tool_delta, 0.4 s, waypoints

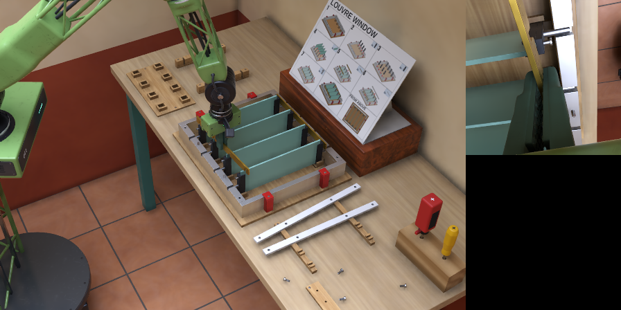R -42 1382 1485, 0 100 0, -83 0 -55, 4. Base. Camera 1493, 0 69 73, 100 1 0

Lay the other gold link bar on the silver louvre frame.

R477506518500500508496 B500500500
